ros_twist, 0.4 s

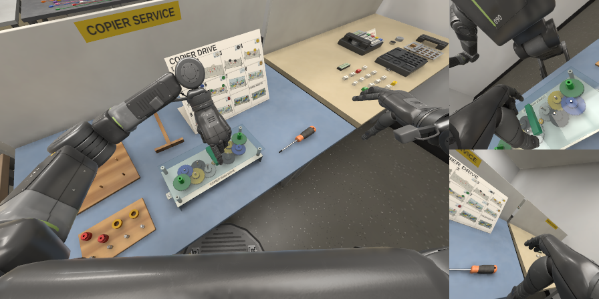R 406 -413 221, 42 2 -91, 91 4 42, 96, tips 15 -12 123, 21 106 124, 4 106 125, -13 107 122, -28 104 102. L 358 24 139, 0 -1 -100, 86 52 -1, 55, tips 15 1 125, 15 -94 125, 6 -44 74, -10 -40 65, -21 -39 59. Base. Head -2 55. Camera 81 -5 573, 54 -2 -84, -3 -100 0

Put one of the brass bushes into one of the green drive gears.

right_twist: {linear: {x: 0.000, y: 0.000, z: 0.000}, angular: {x: 0.00, y: 0.00, z: 0.00}}
right_gripper: {position: 0.096}
right_thumb: {thumb_x: 0.000, thumb_y: 0.000, thumb_z: 0.000}
right_index: {index_x: 0.000, index_y: 0.000, index_z: 0.000}
right_middle: {middle_x: 0.000, middle_y: 0.000, middle_z: 0.000}
right_ring: {ring_x: 0.000, ring_y: 0.000, ring_z: 0.000}
right_little: {little_x: 0.000, little_y: 0.000, little_z: 0.000}
left_twist: {linear: {x: -0.001, y: 0.000, z: 0.017}, angular: {x: 0.00, y: 0.00, z: 0.00}}
left_gripper: {position: 0.055}
left_thumb: {thumb_x: 0.000, thumb_y: 0.000, thumb_z: 0.000}
left_index: {index_x: 0.000, index_y: 0.000, index_z: 0.000}
left_middle: {middle_x: 0.000, middle_y: 0.000, middle_z: 0.000}
left_ring: {ring_x: 0.000, ring_y: 0.000, ring_z: 0.000}
left_little: {little_x: 0.000, little_y: 0.000, little_z: 0.000}
cmd_vel: {linear: {x: 0.000, y: 0.000}, angular: {z: 0.000}}
head: {pan: 0.00, tilt: 0.00}
